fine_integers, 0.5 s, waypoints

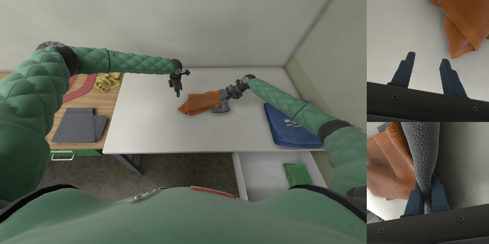R 821 -285 858, 0 57 -82, 0 -82 -57, 12. L 825 41 926, 1 -3 -100, -96 -29 0, 41. Base. Head 0 58. Camera 137 -3 1674, 52 0 -85, 0 -100 0
82092,-28509,85750,-25314,9,36,1202,82486,4108,92572,25123,-18580,442,4124,0,0,0,6,10129

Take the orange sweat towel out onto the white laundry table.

82096,-28560,85705,-25281,0,38,668,89625,-5385,87995,22266,-22165,23,4124,-10,-5,-1,19,10126
